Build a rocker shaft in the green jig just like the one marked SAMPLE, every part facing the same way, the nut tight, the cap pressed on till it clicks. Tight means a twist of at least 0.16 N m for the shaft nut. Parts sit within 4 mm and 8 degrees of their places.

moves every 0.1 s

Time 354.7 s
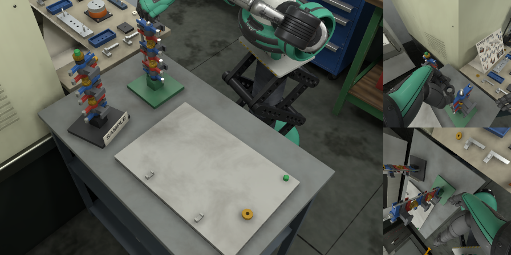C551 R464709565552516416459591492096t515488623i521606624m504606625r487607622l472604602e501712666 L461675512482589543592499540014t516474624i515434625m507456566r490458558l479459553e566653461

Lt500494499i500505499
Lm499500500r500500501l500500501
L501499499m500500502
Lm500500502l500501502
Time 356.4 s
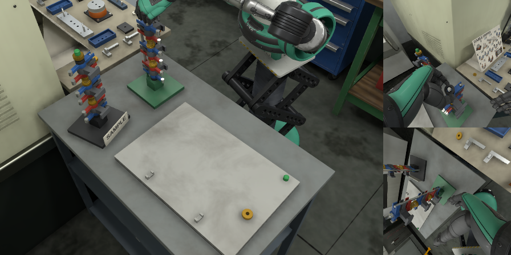C551 R464709565552516416459591492096t515488623i521606624m504606625r487607622l472604602e501712666 L460684521483589542592499540014t515474625i515433625m507456568r490459560l479460555e563653464

L500515500
L500512499
L501507499
hold
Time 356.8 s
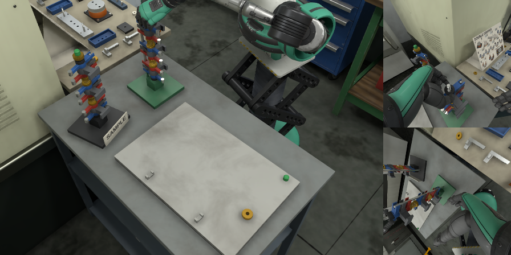C551 R464709565552516416459591492096t515488623i521606624m504606625r487607622l472604602e501712666 L460688521482589543592499540014t515474625i515433625m507456568r490459560l479460555e562654463

hold
hold
hold
hold
hold
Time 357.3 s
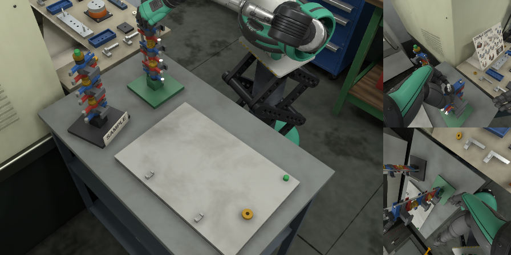C551 R464709565552516416459591492096t515488623i521606624m504606625r487607622l472604602e501712666 L460688521483589543592499540014t515474625i515433625m507456568r490459560l479460555e563654463

Lt500497499i500503500m500500501
Lt500505501i500492502m499503509r500500501
Lt500518502i502479502m498489538r500500502l500500501
Lt499531500i505469499m498461553l500500502
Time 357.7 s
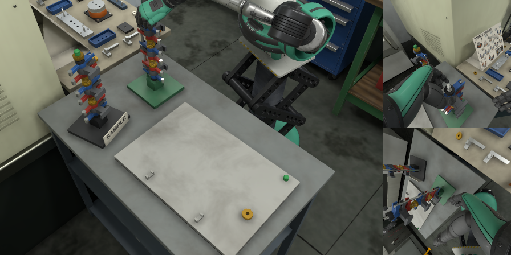C551 R464709565552516416459591492096t515488623i521606624m504606625r487607622l472604602e501712666 L460688521483589543592499540033t515485626i516418628m505455594r490459561l479460555e563654463

Lt500531498i507473498m500438544r499500503
Lt500521497i506485498m502448519l500500502
Li504493499m502475504
Lt500503499i502496499m501491499r500500502l500500502
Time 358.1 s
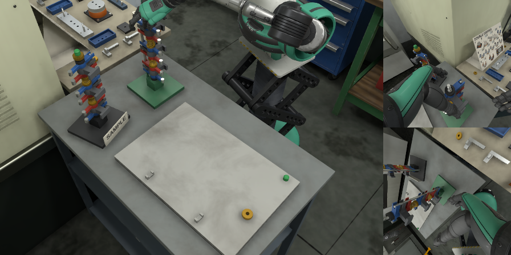C551 R464709565552516416459591492096t515488623i521606624m504606625r487607622l472604602e501712666 L460688521483589543592499540096t515511623i523397625m506397626r490459564l478460558e563654463

hold
L501494497t500494501i500505500m500505499r500501502l501501502
L503485492t500488501i500512501m500511500
L507479483t500485501i500512500m500512500
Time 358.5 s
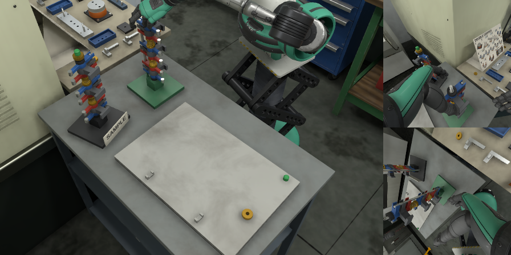C551 R464709565552516416459591492096t515488623i521606624m504606625r487607622l472604602e501712666 L460684519483589543592499540084t515503624i523405626m506403625r490460566l479461560e563654462

L512479472t500488500i500511500m500512500
L516485463500501500500t500488500i500511500m500512500e523505482
L520494457499502500500t500494500i500511500m500512500e527509479
L523505455498503500500t500494500i500504500m500505500e529514477
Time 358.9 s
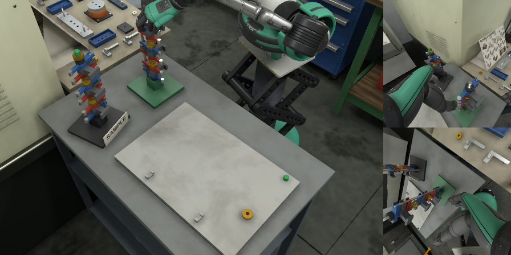C551 R464709565552516416459591492096t515488623i521606624m504606625r487607622l472604602e501712666 L468680503483589542592500539057t515490624i523418625m506418625r490460566l479461560e572656456

L524515455496505500500t500496500i500504500m500504500e529520476
L524521456495506499500t500496500e529523477
L525523457495506499500e529523480
L525524457495506499500t500490499i500506499m500506499r500500498l500500498e530523483
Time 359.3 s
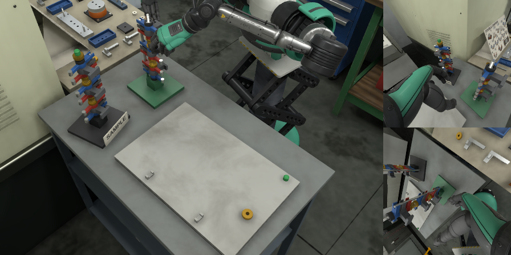C551 R464709565552516416459591492096t515488623i521606624m504606625r487607622l472604602e501712666 L478688484486592537595502531050t515486624i523421626m506420625r490460566l479461560e585665446

L525524458495507499500t500499500i501500500m500501500r501500500l500501500e529523486
L525524458495507499500i500499500m500499500l500501500e528524488
L525523457495507499500r500500501l500500501e528521491
L525523457495506499500
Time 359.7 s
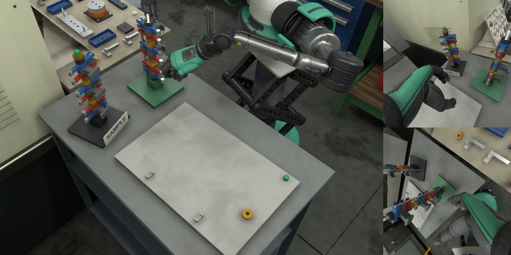C551 R464709565552516416459591492096t515488623i521606624m504606625r487607622l472604602e501712666 L489699466491594532598503521049t515485624i524421625m506421625r490460566l479461560e597675441

L525523458495506499500
L525524458495506500500
L525524457495506500500
L525524457495506499500
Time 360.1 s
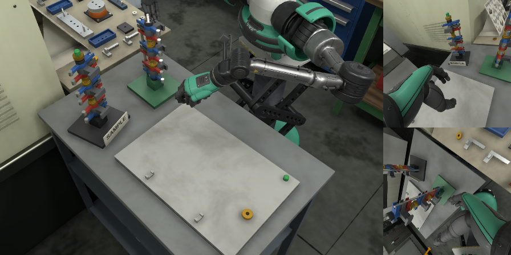C551 R464709565552516416459591492096t515488623i521606624m504606625r487607622l472604602e501712666 L499709448493596526599504513050t515485624i523421625m506421625r490460566l479461560e607684439

L525523458495507499500
L525523458495507499500
L525523457495506499500
L525524457495506499500
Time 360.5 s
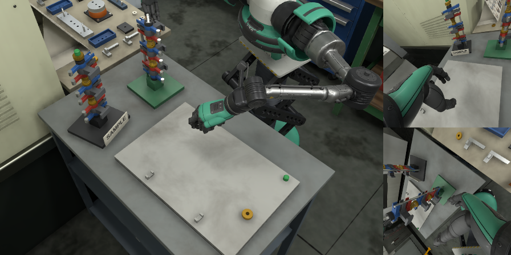C551 R464709565552516416459591492096t515488623i521606624m504606625r487607622l472604602e501712666 L510719430496598520600503503050t515485624i523421625m506421625r490460566l479461560e614690440

L525524457495506500500
L525524458495507500500
L525523458495507499500
L525523458495506499500
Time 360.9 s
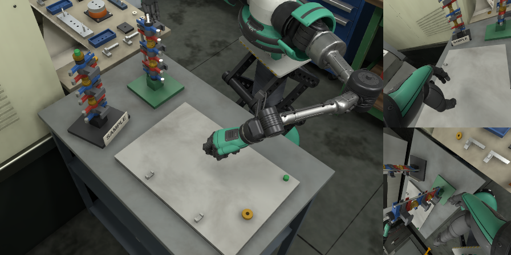C551 R464709565552516416459591492096t515488623i521606624m504606625r487607622l472604602e501712666 L520729412498599513600503493050t515485624i523421625m506421625r490460566l479461560e618693440

L525523457495506500500e500501499
L525524457495506500500e496500498
L525523458495506499500e493499497
L525524458494507499500e489500497
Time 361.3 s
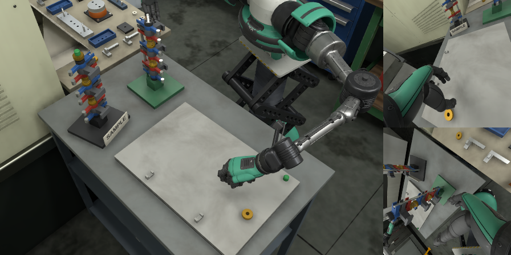C551 R464709565552516416459591492096t515488623i521606624m504606625r487607622l472604602e501712666 L530738396499600508599502486050t515485624i523421625m506421625r490460566l479461560e616694440

L525523458494507500500
L523521462495506499500
L518517470496504499500
L511510482497503500500
